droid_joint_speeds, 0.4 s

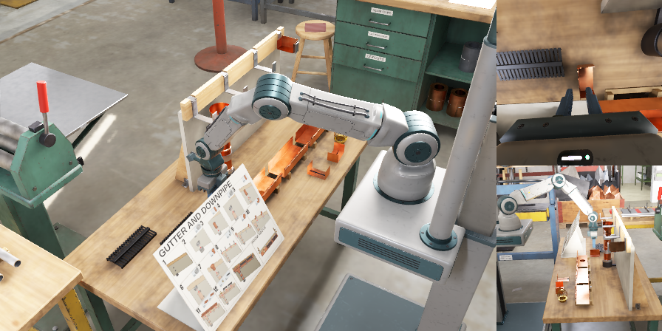R joints -28 67 -22 82 35 38 -10, 629 139 84, 0 0 -100, 1 -100 0, 24. Torso joints 600. Base. Camera -133 1072 1211, 43 -64 -64, -85 -53 -4

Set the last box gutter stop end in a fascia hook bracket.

[0.01, 0.04, 0.02, -0.03, 0.01, -0.02, 0.00, 0.78, 0.000, 0.000, 0.000, 0.000]
